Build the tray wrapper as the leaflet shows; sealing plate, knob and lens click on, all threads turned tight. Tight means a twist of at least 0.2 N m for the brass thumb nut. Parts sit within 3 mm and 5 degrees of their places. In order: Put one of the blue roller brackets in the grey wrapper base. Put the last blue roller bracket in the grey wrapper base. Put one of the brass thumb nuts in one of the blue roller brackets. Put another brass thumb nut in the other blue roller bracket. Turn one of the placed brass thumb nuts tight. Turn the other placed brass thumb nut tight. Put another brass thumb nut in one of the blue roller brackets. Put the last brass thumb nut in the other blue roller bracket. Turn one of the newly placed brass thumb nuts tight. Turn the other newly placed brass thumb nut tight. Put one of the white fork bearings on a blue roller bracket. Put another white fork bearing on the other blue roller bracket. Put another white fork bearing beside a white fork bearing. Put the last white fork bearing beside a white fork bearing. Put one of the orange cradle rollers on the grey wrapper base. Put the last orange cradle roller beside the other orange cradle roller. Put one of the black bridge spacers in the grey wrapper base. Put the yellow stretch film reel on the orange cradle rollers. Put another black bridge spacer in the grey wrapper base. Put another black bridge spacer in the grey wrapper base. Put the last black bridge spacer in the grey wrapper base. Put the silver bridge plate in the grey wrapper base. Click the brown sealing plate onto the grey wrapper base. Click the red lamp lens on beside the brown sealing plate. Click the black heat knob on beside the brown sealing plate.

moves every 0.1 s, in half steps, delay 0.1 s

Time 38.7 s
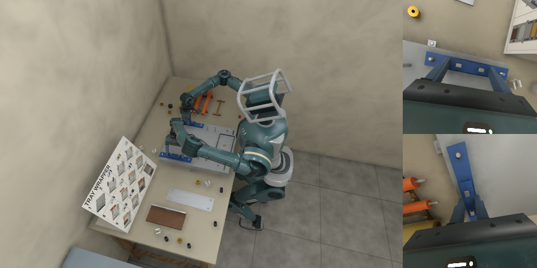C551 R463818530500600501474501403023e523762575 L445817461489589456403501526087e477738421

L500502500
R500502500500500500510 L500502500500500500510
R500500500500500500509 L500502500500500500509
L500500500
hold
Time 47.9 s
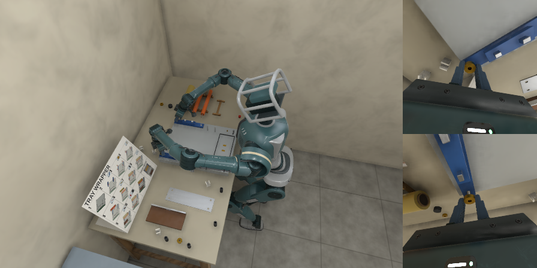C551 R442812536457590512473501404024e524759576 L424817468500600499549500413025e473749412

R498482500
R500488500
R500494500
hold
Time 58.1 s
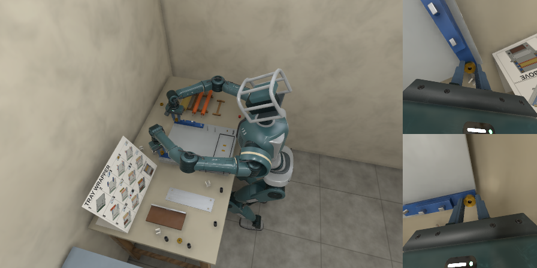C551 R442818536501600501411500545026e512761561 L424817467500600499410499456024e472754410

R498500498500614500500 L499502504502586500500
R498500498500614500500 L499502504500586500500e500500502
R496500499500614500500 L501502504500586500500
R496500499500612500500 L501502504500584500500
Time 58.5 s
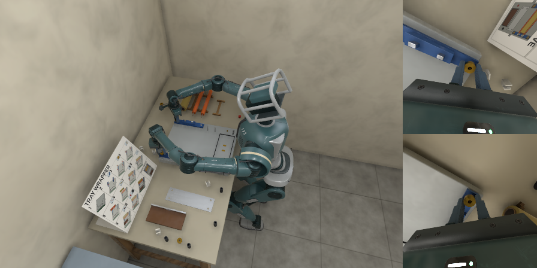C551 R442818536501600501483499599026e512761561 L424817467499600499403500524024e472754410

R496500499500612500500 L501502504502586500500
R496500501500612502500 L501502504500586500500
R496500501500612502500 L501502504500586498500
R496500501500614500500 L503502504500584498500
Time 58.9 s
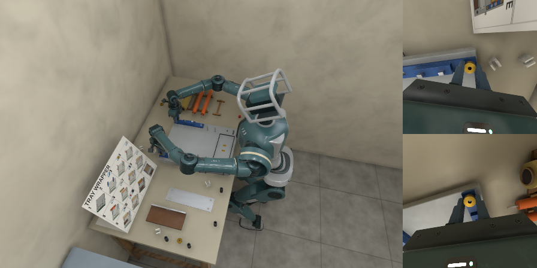C551 R442818536501600501561499580026e512760561 L424817467500600499435500576024e471756410

R496500501500614500500 L503502504500584498500
R496500503502614500500 L502502502500586498500
R496500503502612500500 L502502502500586498500
R496500503502612500500 L502502502500586498500
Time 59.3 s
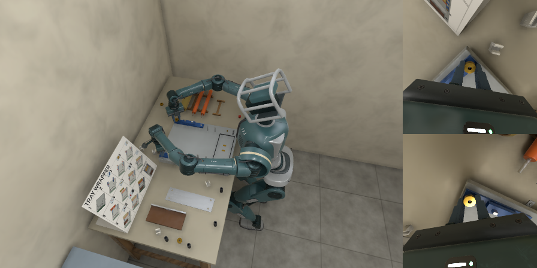C551 R442818536500600501600500509026e512760561 L424817468500600500492500600024e471757409

R498500502502614500500e499486496 L502502502500584500500
R498500502502614500500 L502502502498584500500
R498502502502612500500 L502502502498584498500e501500504
R498502502500604498500 L502502500498578498500
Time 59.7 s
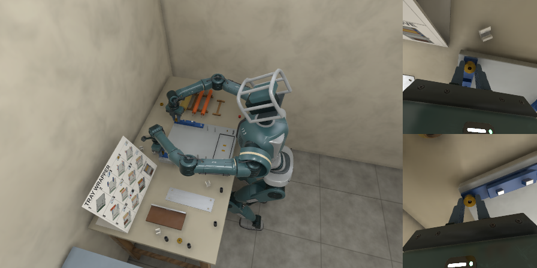C551 R442818536500600501580501441026e512758560 L424817468500600500544500590024e471758409

R500500502500568500500 L502502500500550500500
L502502500500520500500
R500500502
hold
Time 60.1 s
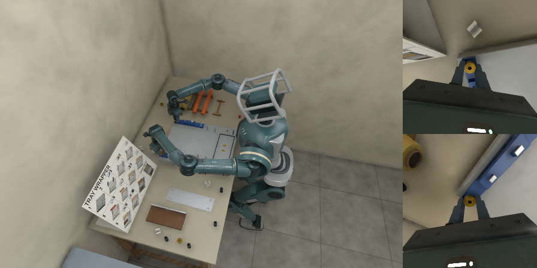C551 R442818536500600501559501419026e512757560 L424817468500600500564500577024e471758409

R500500502500492500510 L502502500498490500510
R500500502500454500506 L502502500500452498508
R500500502502412500500 L502502500500412500500
R500500500502392500500 L500500500500392500500
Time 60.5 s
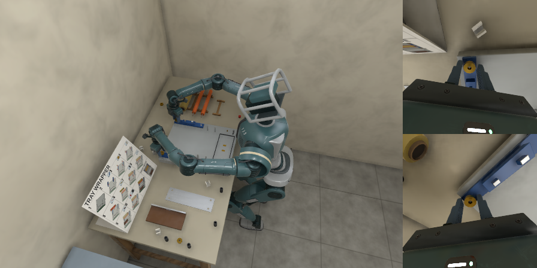C551 R442818536500600502587501451032e512758561 L424818468500600499525501597032e471758409

R500500498500388500500 L500498500500388500500e502486502
R500500500500388500500 L500500500502388500500
R500500500500388500500 L500500502502390500500
R500500500500386500500 L500500500500388500500
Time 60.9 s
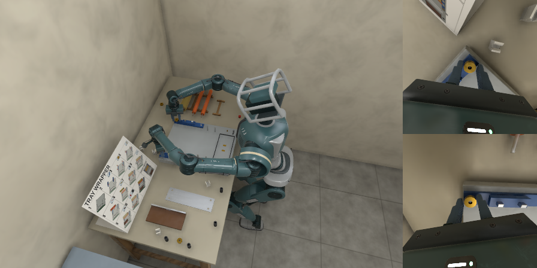C551 R442818536500600502595499531032e512759561 L424817468500600500447500585032e471756409

R500502500500386500500 L500500500500388500500
R500500500500386502500 L500500500500388500500
R500500500500388502500 L500500500502388500500
R500500500500388500500 L500500500502388500500
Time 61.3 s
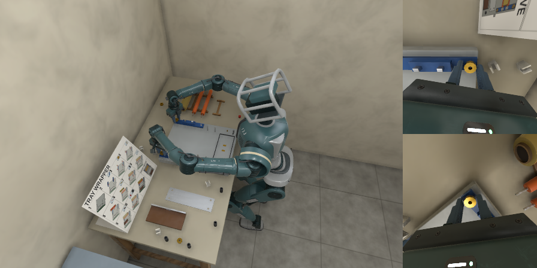C551 R442818536500600502540499591032e512760561 L424817468500600501402500518032e471755409

R500500500500388500500 L500500500500388500500
R498500500500388500500 L500500500500388500500e502488502
R500500500500386500500 L500500500500388500500
R500500500500388500500 L500498500500390500500
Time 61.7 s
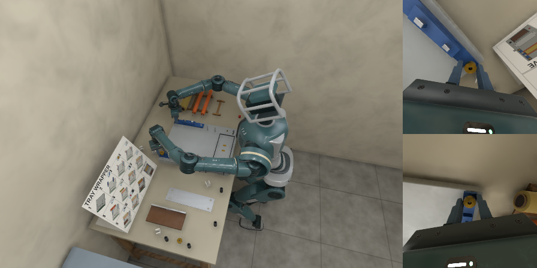C551 R442818536500600501460499591032e512761561 L424818468499600500420500440032e472753410

R500500500500388502500 L500500500502390500500
R500500500500388502500 L500500500502388500500
R500500500500388500500 L500500500500388500500e503486506
R500500500500388500500 L500500502500388500500
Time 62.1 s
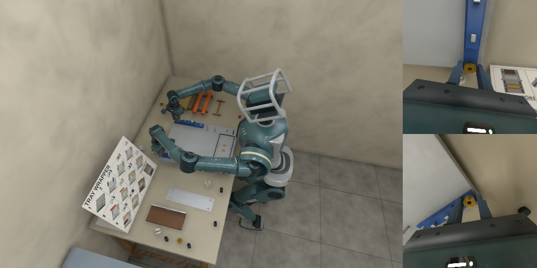C551 R442818536500600501405500532032e512762561 L424817468499600500490500401032e472751410

R500500500500386500500 L500500500500388500500
R500500500500386500500 L502500498500388500500
R500500500500388500500 L500498500500388500500
R500500500500388502500 L500500500502388500500
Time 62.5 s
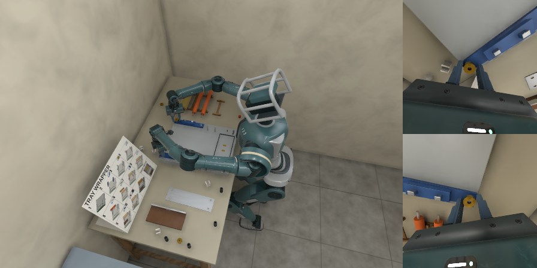C551 R442818536500600501412501452032e512762561 L424817468499600499566500425032e472749411

R500500500500388502500 L500500500502390500500
R500500500502388500500e500494498 L500500500500388500500e504484509
R500500500502388500500 L500500502500388500500
R500500500500386500500 L500500500500388500500
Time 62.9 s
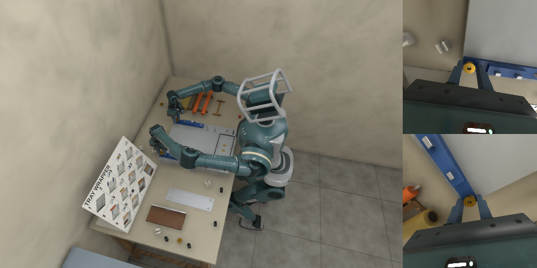C551 R442818536500600501466501406032e512762561 L424817468499600499599501488032e473746413

R500500500500394500488 L502500498502396500488
R500500500500436500500 L500500500502436500500
R500500500500486500500 L500500500500486500500
R500500502500546500500 L503500504500546500500
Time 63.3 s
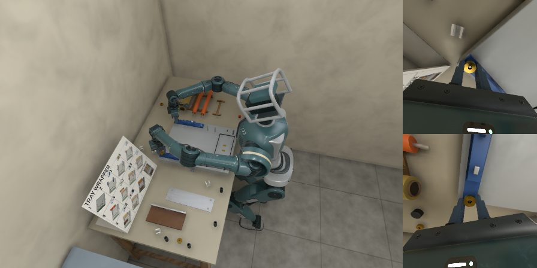C551 R441818536500600501509501400025e512762561 L424818467499600499595501530025e473745413

R500500502500590500500 L502500502500590498500
R500500500500608500500 L502500502498610500500
R502500500500612500500 L502500502498614500500
R502500500500612500500 L502500502500616500500
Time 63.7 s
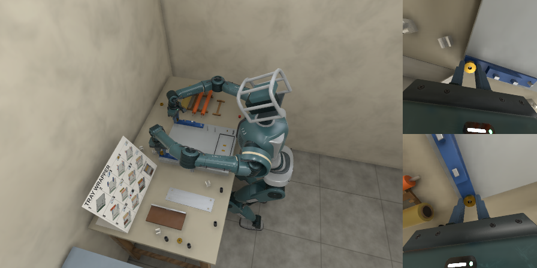C551 R442818536500600501436501423025e512762561 L424818467499600499589501454024e473748412

R500500500500612498500 L505500503500616500500
R500500498498612500500 L505500503498616500500
R500500498500612500500 L505500503498616498500e502504498
R500500498500612500500 L504500501500614498500
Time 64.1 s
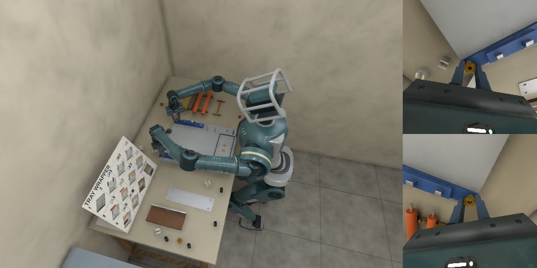C551 R442818536501600502400501495025e512762561 L424818467498600500526500403024e472750411

R498500498498612502500e498494500 L504500501500614498500
R498500498498614502500 L504500501498616498500
R498500498500612502500 L504500501498614498500
R496500499500612502500 L504500501498614498500
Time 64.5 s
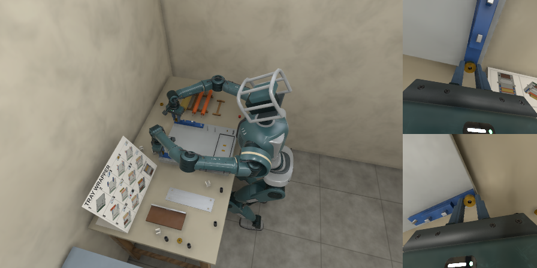C551 R442818536500600502429499570025e512761561 L424818468499600500447500415024e472752410

R496500499500612502500 L504500501498616498500
R496500499500614502500 L504500501498616500500
R496500499500612502500 L504500499498614500500
R498500500500612500500 L504500499498614500500
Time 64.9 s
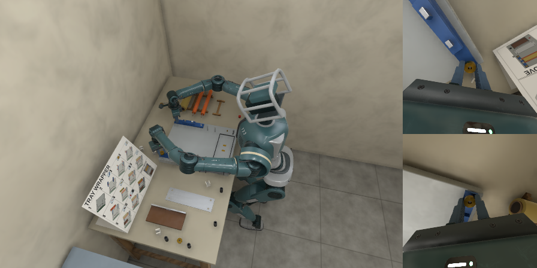C551 R442818536500600502503498600024e512761561 L424818468499600501402499482024e472754409

R498500500500614500500 L504500499498616498500
R498500500500614502500 L504500499498616498500e502500500
R498500500500612502500e502488500 L504500499498616500500
R498500500500612500500 L504500499498614500500
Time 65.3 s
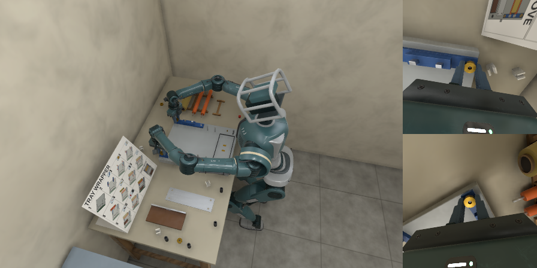C551 R442818536500600502576498565024e512760561 L424818468499600500420499560024e471755409

R498500500500614500500 L504500499498616498500
R498500500500614500500 L504500499498616498500
R498500500500612500500 L504500499498616498500
R498500500500612500500 L502500500498614498500
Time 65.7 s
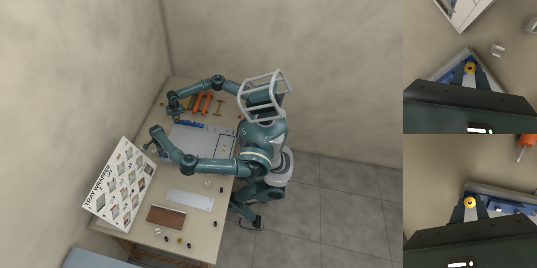C551 R442818536501600502600499498024e512759561 L424818468500600500481500598024e471757409

R498500500500612500500 L502500500498614498500
R498500500500612500500 L502502500498614500500
R498500498500606500500 L502502500498608500500
R498500498500568500500 L502500500498570498500
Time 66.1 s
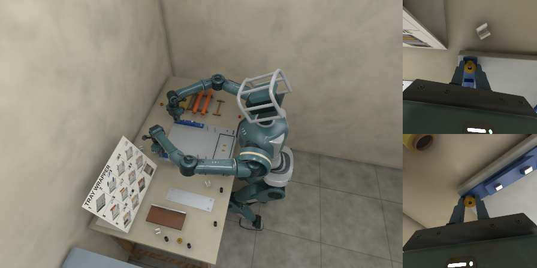C551 R442818536501600502563501422024e512758560 L424818468499600500563501578024e471759409

hold
hold
L502500502500502500500
hold
hold
R500500500500500500500 L500500500500500500500
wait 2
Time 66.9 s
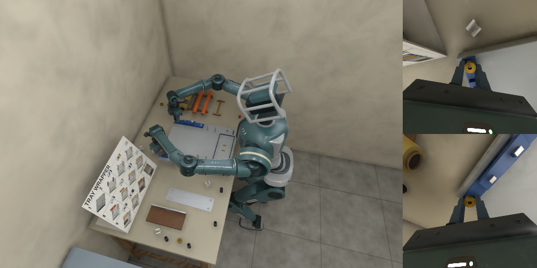C551 R442818536501600502558501419024e512758560 L424818468500600499566501575024e471759409

hold
R498500500500452500510 L502500500500456500510
R498500500498406500508 L502500500500410500508
R498500500498388500500 L502500500500390500500
R500502500500388500500 L500500500502388500500
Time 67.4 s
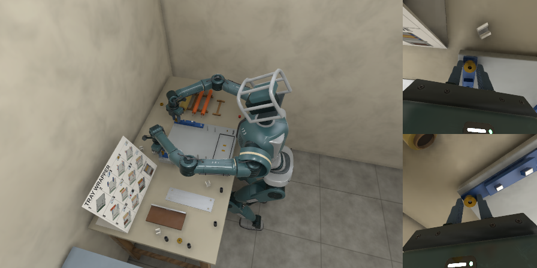C551 R442818536501600501595499470032e512759560 L425818468500600499510501600032e471758409

R500500500500386502500 L500500500502386500500
R500500498498388500500 L500500500500388500500
R500500500498388500500 L500500500500388500500e500492502
R500500500500386500500 L500500500500388500500
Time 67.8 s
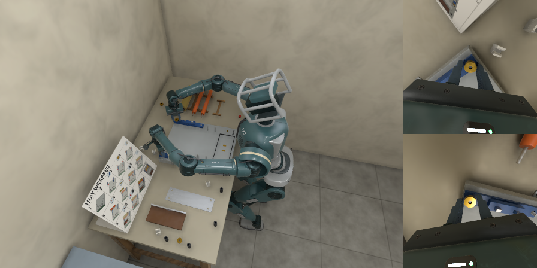C551 R442818536501600501591499541032e512760560 L425818468500600500441500581032e471758409

R500500502500388500500 L500500500500388500500
R500500500500388500500 L500500502502388500500
R500500500498388500500 L500500500502388502500
R500500500498386500500 L500500500500386502500e502488500
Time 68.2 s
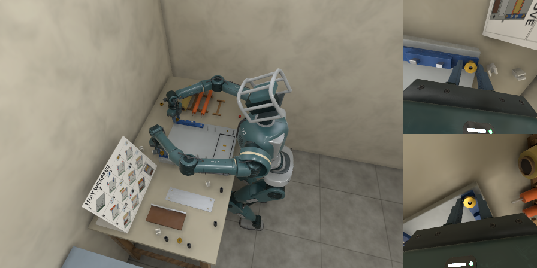C551 R442818536502600501521499598032e512761560 L425818468499600500400499501032e471757409

R500500500500386500500 L500500500500388500500
R500500500500388500500 L498500500500388500500
R500500500500388500500 L500500500500388500500
R500500500498388500500 L500500500500388500500
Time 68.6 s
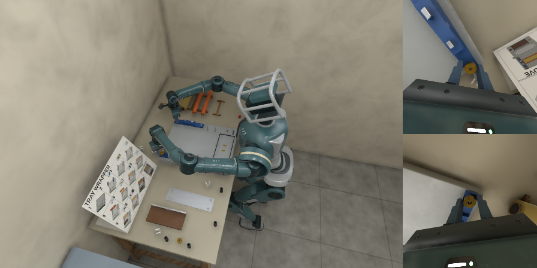C551 R442818536502600502451499587032e512762560 L424818468499600499424499435032e472755410

R500500500498386500500 L500500500502388500500e501488504
R500500500500388500500 L500500500502388500500
R500500500500388500500 L500498500500388500500
R500500500500386500500 L500500500500386500500
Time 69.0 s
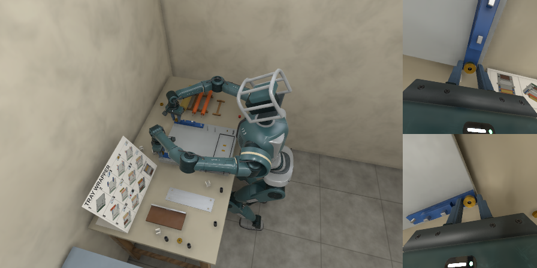C551 R442818536501600502403501523032e512762560 L425818468500600500497500400032e472753410

R500502502500386500500 L500500500500386500500
R500500500500388498500 L500500500500388500500
R500500500498388498500 L500500500500388500500
R500500500498388500500 L500500500500388500500
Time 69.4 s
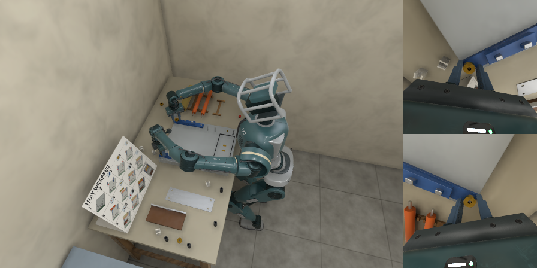C551 R442818536501600502424502435032e512763560 L424818468500600499579500438032e472751411

R500500500498386500500 L500500500500388500500e505484505
R498500500500386500500 L500500500500388502500
R498500500500388500500 L500498502500388502500
R500500500500396500488 L500500502502396500488
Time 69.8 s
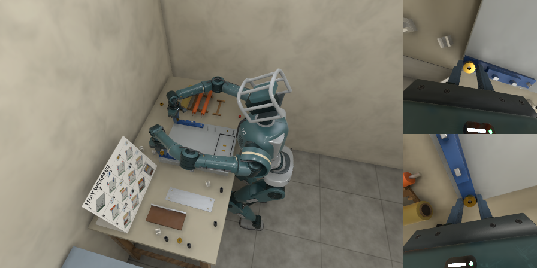C551 R442818536501600502487502401032e512763561 L425818468499600499600501506032e473748412

R500500500500436500500 L500500500502436500500
R500500500500486500500 L502500498500486498500
R500500502500544500500e498492498 L504500499500544498500
R500500502500590500500 L504502499500590498500
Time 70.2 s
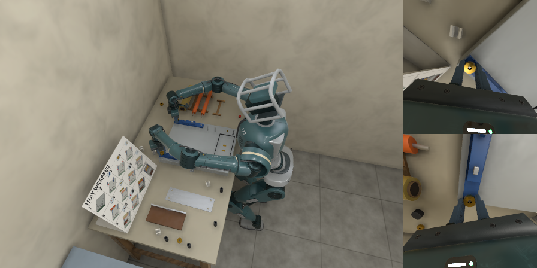C551 R442818536501600502493502400024e512763561 L424818468499600500599501512024e473748412

R500500502502610500495 L504502499498610498495
R500500502502614500500 L504502499498616500500
R500500500502612500500 L504502499498616500500
R500500500502612500500 L502502500498616498500
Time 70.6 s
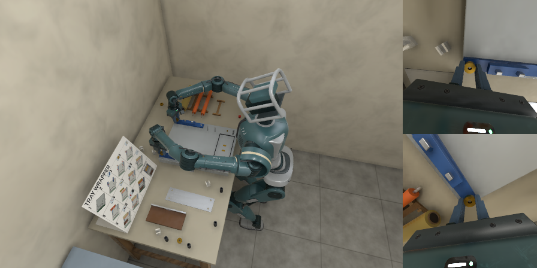C551 R442818536501600502428502430024e512762561 L424818468499600499583500444024e472750411

R500500500502612500500 L502502500498616498500
R500500500502612500500 L502502500500616498500
R500500498502614500500 L502502500500614498500
R500500498502614500500 L502502500498612500500
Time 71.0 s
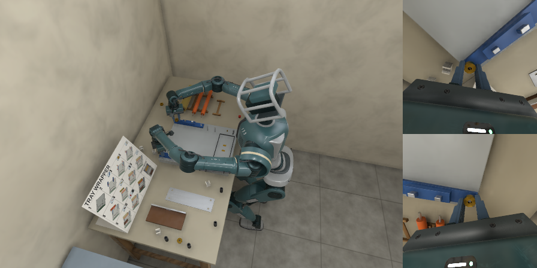C551 R442818536501600502401501516024e512762561 L424818468499600500503500400024e472753410

R498500498502612500500 L502502500498612500500
R498500498502612500500 L502502502498614498500
R498500498502612500500 L502502502498612498500e500504502
R498500498502612500500 L502502502498612500500
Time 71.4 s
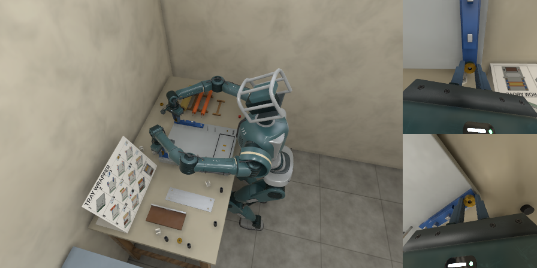C551 R442818536502600502437500577024e512762560 L424818468499600500436499423024e472754409

R496500499502612502500e500494498 L502502502498612500500
R496500499502614502500 L502502502498614498500
R496500499500612502500 L502502502498614498500
R496500501502612502500 L502502502498614500500
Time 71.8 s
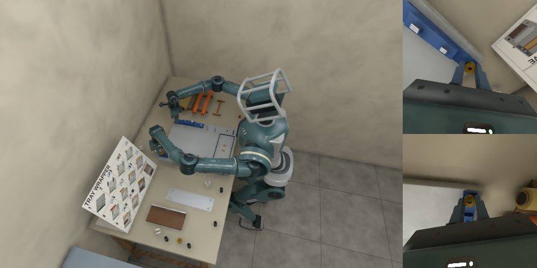C551 R442818536502600501524499597024e512761560 L424818467499600500400499506024e471756409

R496500501502612502500 L504502501500612500500
R496500501502612502500 L504502501500612498500
R496500501502612502500 L504502501498612498500
R496500503502614502500e498490498 L504502501498614498500
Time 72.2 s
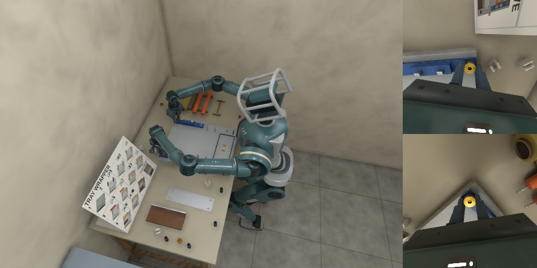C551 R442819536501600500588499548024e512761561 L424818468499600500437499577024e471757409

R496500503502614500500 L504502501498614498500
R496500503502612500500 L504502501500612498500
R498500502504612499500 L504502501498612498500
R498500502504612499500 L506502499498612498500
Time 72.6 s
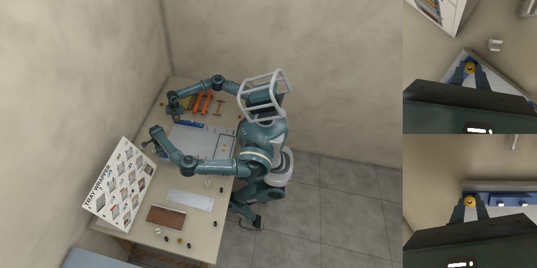C551 R442819536501600501597499478024e512760561 L424818468499600500504500600024e471759409

R498500502502614500500 L506502499498614498500
R498500502502606500500 L506502499498606498500e500496502
R500500502502566500500 L504502499498566498500
R500500502500524500500 L504502499498524498500
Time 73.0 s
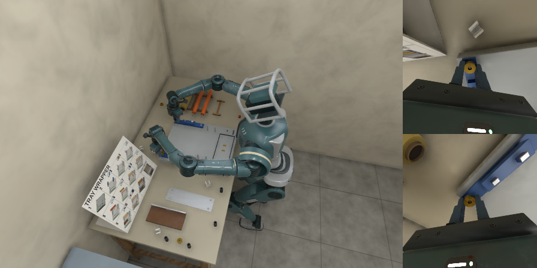C551 R442819536501600501559501420024e512759560 L424818468499600500568500573024e471759409

hold
hold
L500500500500500500500
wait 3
R500500502500454500510 L504500499498452498510
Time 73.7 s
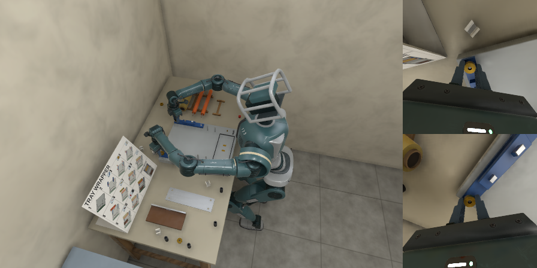C551 R442819536501600501559501419024e512759560 L424818468499600500569500573024e471759409

R500500502500408502508 L504502499498406498508
R500500502500388502500 L502502500500388498500
R500500498500386500500 L500500500502388500500
R500500498500388500500 L500500500502388500500
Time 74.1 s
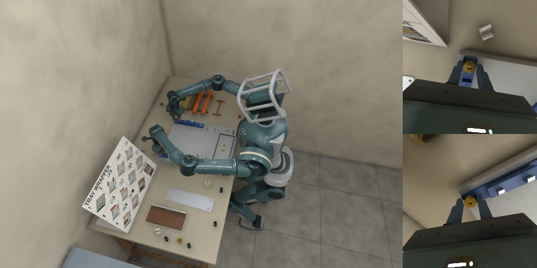C551 R442819536500600501595500470032e512760561 L425818468501600500512500599032e471758409

R500500500498388500500 L500500500500386500500
R500500500500388500500 L500500500500386500500e502488500
R500500500500386502500 L500498500502386500500
R500500498500386502500 L500498500502388500500
